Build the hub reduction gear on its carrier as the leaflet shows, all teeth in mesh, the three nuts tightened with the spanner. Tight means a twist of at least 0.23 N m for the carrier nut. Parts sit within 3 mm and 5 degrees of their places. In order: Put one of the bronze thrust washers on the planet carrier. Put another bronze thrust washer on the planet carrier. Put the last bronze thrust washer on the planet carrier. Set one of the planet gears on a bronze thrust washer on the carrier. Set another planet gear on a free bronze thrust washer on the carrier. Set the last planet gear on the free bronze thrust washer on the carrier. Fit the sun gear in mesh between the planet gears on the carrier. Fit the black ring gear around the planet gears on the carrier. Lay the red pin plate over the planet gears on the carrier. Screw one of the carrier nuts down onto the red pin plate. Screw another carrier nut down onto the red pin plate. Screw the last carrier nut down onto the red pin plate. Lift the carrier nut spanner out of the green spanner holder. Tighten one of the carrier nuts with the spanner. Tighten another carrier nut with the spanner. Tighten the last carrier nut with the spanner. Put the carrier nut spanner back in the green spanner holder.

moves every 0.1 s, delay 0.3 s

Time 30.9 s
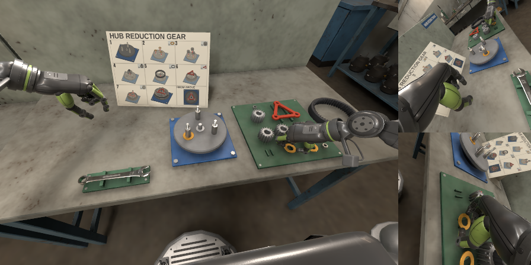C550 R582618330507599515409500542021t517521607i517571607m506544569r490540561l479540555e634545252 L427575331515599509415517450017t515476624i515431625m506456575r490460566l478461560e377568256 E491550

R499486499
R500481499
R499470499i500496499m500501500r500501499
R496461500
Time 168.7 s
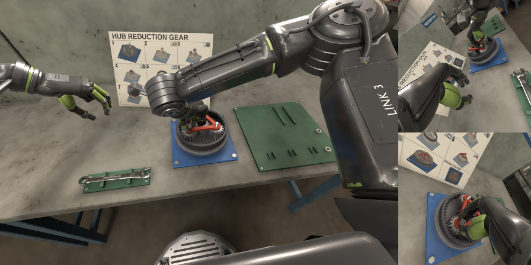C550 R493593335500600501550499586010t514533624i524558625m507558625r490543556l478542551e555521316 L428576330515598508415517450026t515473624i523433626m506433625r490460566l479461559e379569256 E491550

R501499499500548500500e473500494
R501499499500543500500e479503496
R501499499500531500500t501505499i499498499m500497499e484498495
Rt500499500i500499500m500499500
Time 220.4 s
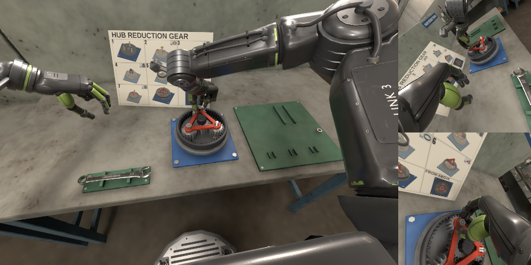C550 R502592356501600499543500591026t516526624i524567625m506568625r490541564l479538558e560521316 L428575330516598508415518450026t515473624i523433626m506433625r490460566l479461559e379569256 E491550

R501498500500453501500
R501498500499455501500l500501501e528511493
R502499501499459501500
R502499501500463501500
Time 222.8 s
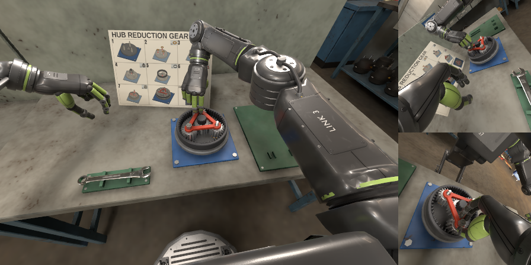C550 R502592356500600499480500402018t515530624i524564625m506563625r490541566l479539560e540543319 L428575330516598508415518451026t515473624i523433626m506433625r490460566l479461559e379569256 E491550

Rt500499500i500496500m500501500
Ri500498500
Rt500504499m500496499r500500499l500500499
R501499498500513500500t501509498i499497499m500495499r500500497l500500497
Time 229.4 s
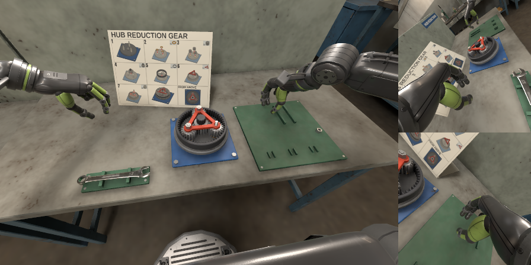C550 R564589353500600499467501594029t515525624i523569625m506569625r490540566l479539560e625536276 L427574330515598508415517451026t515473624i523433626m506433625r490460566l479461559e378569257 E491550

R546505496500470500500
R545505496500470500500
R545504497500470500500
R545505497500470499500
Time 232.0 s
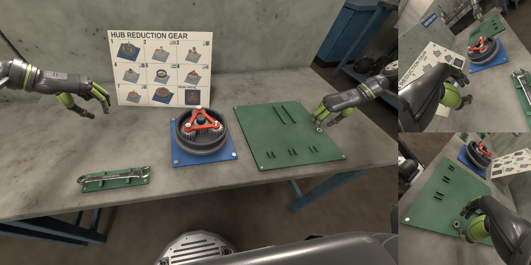C550 R618607350501600499400501504029t515525624i523569625m506569625r490540566l479539560e622544284 L427574330515598508415517450026t515473624i523433626m506433625r490460566l479461559e378569257 E491550

R500505499501500500500
R499500499
hold
Rt500505500i500496500m500496500
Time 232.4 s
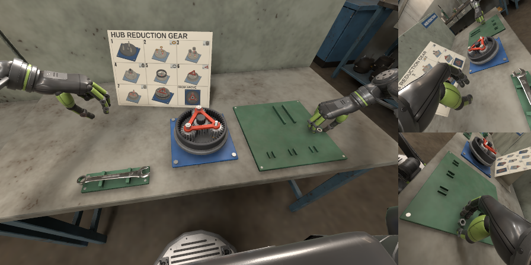C550 R618615350501600499400501503029t515525624i524569625m506569625r490540566l479539560e621547286 L427574330515598508415517450026t515473624i523433626m506433625r490460566l479461559e378569257 E491550

hold
Ri500495500m500495500
Rt500505500i500495500m500495500
Rt500505500i500495500m500496500
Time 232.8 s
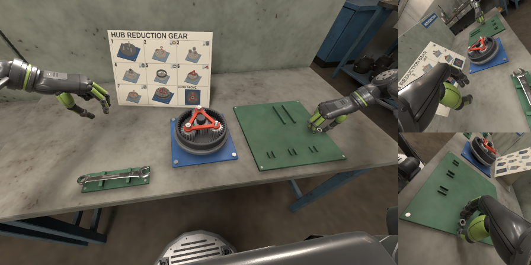C550 R618615350501600499400501503028t515525624i524568625m506568625r490540566l479539560e621547286 L427574330515598508415517450026t515473624i523433626m506433625r490460566l479461559e378569257 E491550

Rt500505500i500495500m500495500
Rt500506500i500495500m501495500
Rt500506500i500495500m501495500
Rt500502499i500500499m500495500
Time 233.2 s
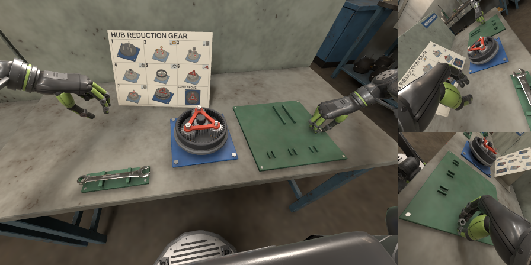C550 R618614350501600499400501503017t515529625i524562625m506562625r490540566l479539560e621547286 L427574330515598508415517450026t515473624i523433626m506433625r490460566l479461559e378569257 E491550

Rt500506498i500498499m500499499
Rt501511497i499496499m499498498r500500498l500500499
Rt501515496i499494499m500497498r500500497l501500497
Ri499494498m500495498
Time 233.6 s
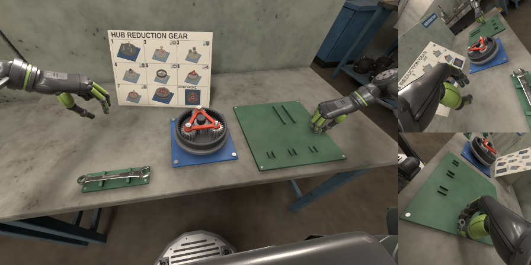C550 R618614350501600499400501503013t515530625i524559625m507557626r490540566l479539560e621547286 L427574330515598508415517450026t515473624i523433626m506433625r490460566l479461559e378569257 E491550

Ri499493498r500500497l501501497
Rr500500497l501500498
Rt502513496l500500498
Rr500500497l500500498
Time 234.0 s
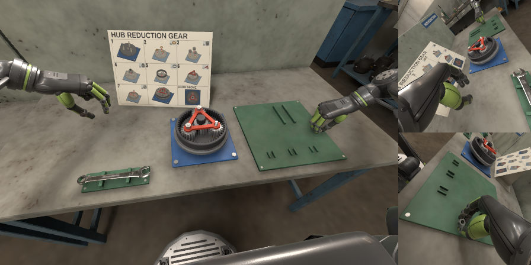C550 R618614350501600500400501503010t515532625i524558626m507557625r490540563l479539557e621547286 L427574330515598508415517451026t515473624i523433626m506433625r490460566l479461559e378569257 E491550

R500498498
R500490498r500501497l500501498
R500479499t502512497m499496498l500501498
R499466499t501509498i498494498m499497499
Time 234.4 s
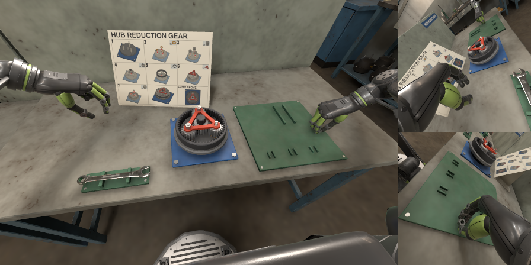C550 R618614350501600500400501503010t515532624i524558626m507557625r490540560l479540555e621547286 L427574330515598508415517451026t515473624i523433626m506433625r490460566l479461559e378569257 E491550

R496458498r499501499l500501499
R488457498500499500500t502509498l500501499
R476463497500497500500r500501499
R458474495499495500500
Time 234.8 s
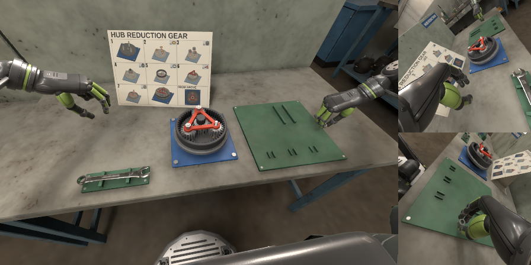C550 R618604350501600500400501503010t515532625i524558626m506557625r490541558l479541552e622545284 L427574330515598508415517450026t515473624i523433626m506433625r490460566l479461559e378569257 E491550

R444483494499494500500
R438489493500493500500e500494498
R436492492500493500500t501511496i499493497r499501499e497492504
R436493492500493501500t501512496m500497498e494493509
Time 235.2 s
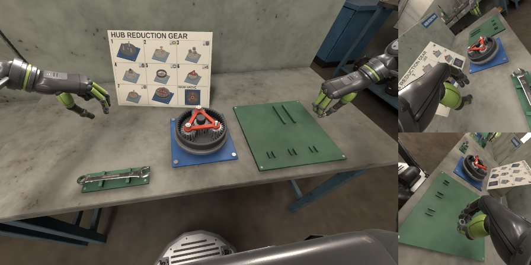C550 R604591349501600499400501498010t515532625i524559626m506556625r490542557l478542551e624541280 L427574330515598508415517450026t515473624i523433626m506433625r490460566l479461559e378569257 E491550

R436493493500493501500t501513496i499492497m500496498e491493513
R435492493500493501500e487493519
R436492493500493501500e484490521
R437493493500493501500t501512497e481489523
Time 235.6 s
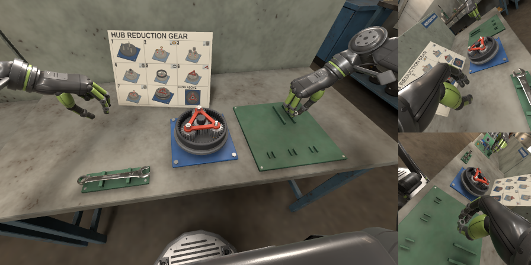C550 R581588346501600499401501488010t515533624i524559626m506557625r490543556l478542551e623538281 L427574330515598508415517451026t515473624i523433626m506433625r490460566l479461559e378569257 E491550

R437493493500493501500e477488525
R437493492500493501500e473489527
R439494492501493501500e470490527
R442496493501494501500e468492526
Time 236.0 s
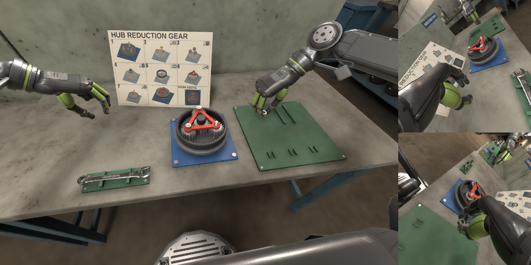C550 R553585343501600499403501478009t515533624i524559626m506557625r490543556l478542551e616534290 L427574330515598508415517450026t515473624i523433626m506433625r490460566l479461559e378569257 E491550

R449500494500494501500e468495524
R463507495500496500500e475500518
R478511497500498500500t501511497m500497499e485503511
R492507498500499501500t501510497e494503505
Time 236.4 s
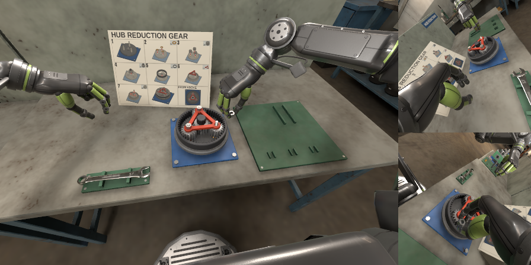C550 R526583340501600500405501468010t515533625i524559626m506557625r490543556l478542551e603529302 L427574330515598508415517450026t515473624i523433626m506433625r490460566l479461559e378569257 E491550

R499501499t501508498i498493498m500498499
hold
hold
hold
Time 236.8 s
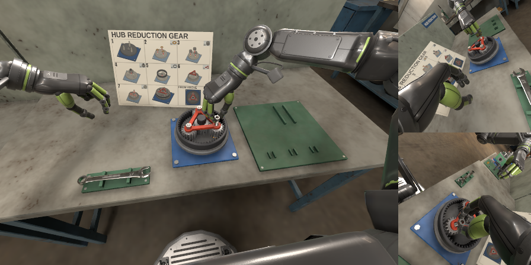C550 R515587338501600499407500463010t515533625i524559626m506557625r490543556l478542551e596530307 L427575330515598508415517450026t515473624i523433626m506433625r490460566l479461559e378569256 E491550

hold
R502500500
hold
hold
hold
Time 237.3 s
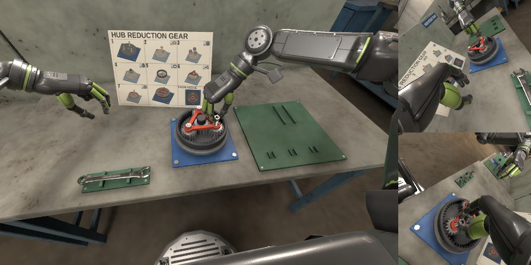C550 R515587339500600499407500463010t515532625i524559626m506557625r490543556l478542551e596530307 L427575330515598508415517450026t515473624i523433626m506433625r490460566l479461559e378569256 E491550

R501500499501499500500
R500502499501497500500
R500503499
R500503499
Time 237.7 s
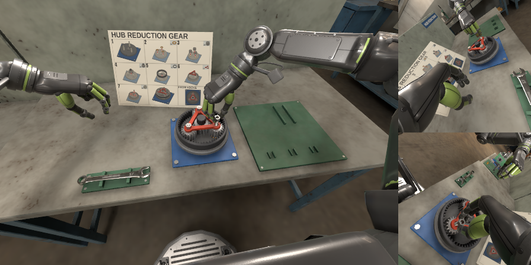C550 R515587339500600499407500463010t515532625i524559626m506557625r490543556l478542551e596530307 L427575330515598508415517450026t515473624i523433626m506433625r490460566l479461559e378569256 E491550

R501504499
R501504499
R501504499
R501505499t501510497i499493497
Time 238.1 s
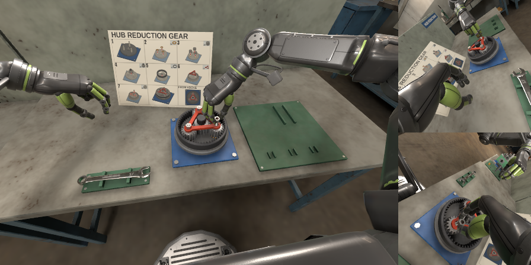C550 R515588339500600500408500461010t515532625i524559626m506557625r490543556l478542551e595531307 L427575330515598508415517450026t515473624i523433626m506433625r490460566l479461559e378569256 E491550

Rt501512497i499492497
R501503499t502513496m500497499
hold
hold
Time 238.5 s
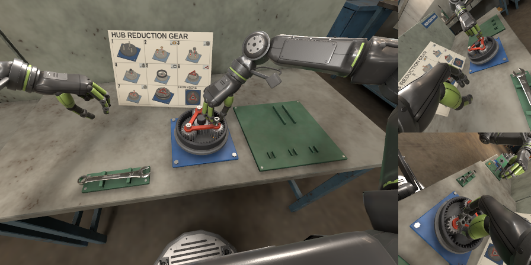C550 R515590339500600500408500461010t514532625i524558626m506557625r490543556l478542551e596532308 L427575330515598508415518451026t515473624i523433626m506433625r490460566l479461559e378569257 E491550

R501499499
R501494499t503508498i498493497m500498499
R501492499
R501493499
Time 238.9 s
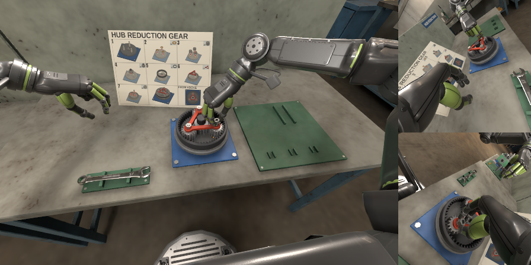C550 R515591339500600500408500461009t514533624i525558625m506557625r490543556l478542551e595532308 L427575330515598508415517450026t515473624i523433626m506433625r490460566l479461559e378569257 E491550

Ri498493498
R500498499
hold
hold
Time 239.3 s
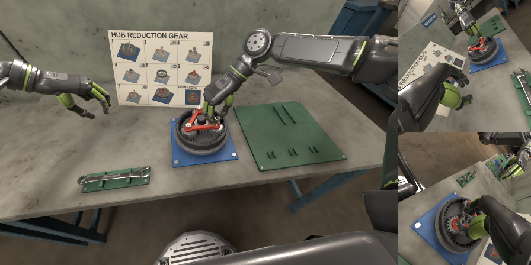C550 R515588339500600500408501461009t515533625i524558625m506556625r490543556l478542551e596531307 L427575330515598508415518451026t515473624i523433626m506433625r490460566l479461559e378569256 E491550

R501499499502497503500
R501499498504494506500
R502499498505493506500
R502500498505494506500
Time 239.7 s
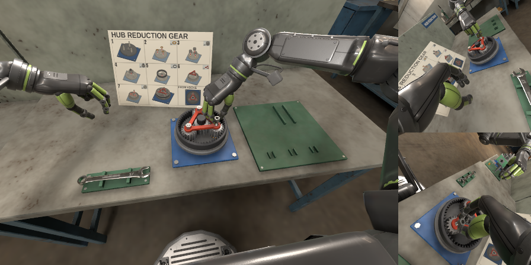C550 R515588339500600500408500461010t515533625i524559626m506556625r490543556l478542551e596531307 L427575330515598508415517451026t515473624i523433626m506433625r490460566l479461559e378569256 E491550

R501502499503496504500
R501503499
R500503499
R501503499e499498500
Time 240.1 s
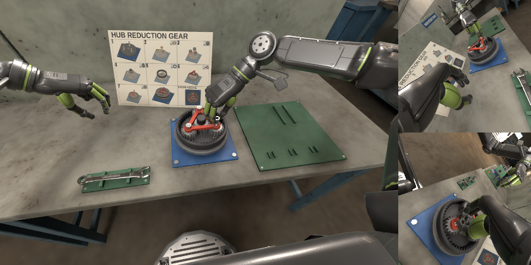C550 R515589339491599507412495452010t515533625i524559626m506556625r490543556l478542551e599534306 L427575330515598508415517451026t515473624i523433626m506433625r490460566l479461559e378569256 E491550

R501503499
R500503499
hold
R500500500
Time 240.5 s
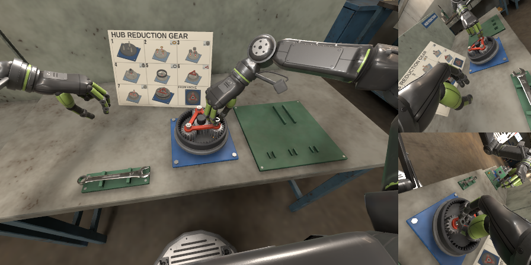C550 R515590339490599507413495451010t515533625i524559626m506556625r490543556l478542551e599534306 L427574330515598508415517450026t515473624i523433626m506433625r490460566l479461559e378569256 E491550

hold
Rt501510497i498491497
R500499500500504500500t501512497i498490497
R501499500498523501500
R501499500496542501500e521487481
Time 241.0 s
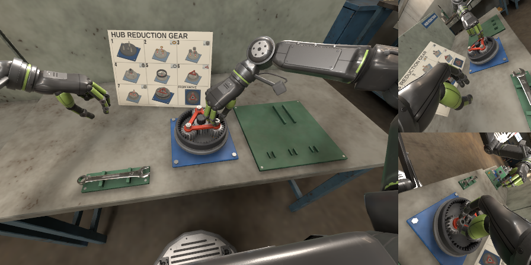C550 R515591339490599507413495451010t515533625i524559626m506556625r490543556l478542551e599534306 L427574330515598508415517450026t515473624i523433626m506433625r490460566l479461559e378569257 E491550

R501499500495545502500m500498499
R500500500496539502500e509477485
R500500500497535501500
R499499500498530501500
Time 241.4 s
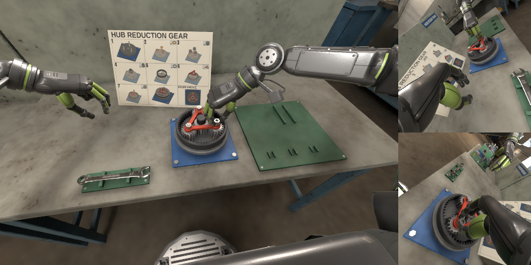C550 R515591339493600506401493491009t515533625i524559626m506556625r490543556l478542551e604532302 L427574330515598508415518451026t515473624i523433626m506433625r490460566l479461559e378569257 E491550

R500499500498527501500
R500500500498525501500e487472495
R500500499498524501500t504512496m500499500e492488499
R500500499497525501500e500505503
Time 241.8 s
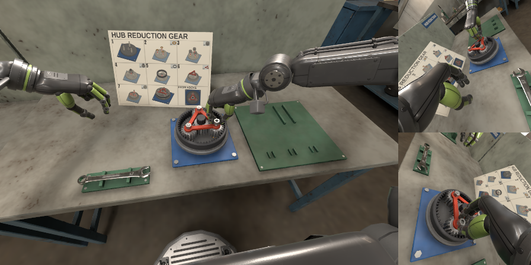C550 R515591339493600506406492534009t514533625i524558626m506556624r490543556l478542551e605520297 L427574330515598508415517451026t515473624i523433626m506433625r490460566l479461559e378569257 E491550

R500500500497531500500e501518510
R499499500498536500500e499523515
R499499500498541501500e487519520
R499499500497548501500
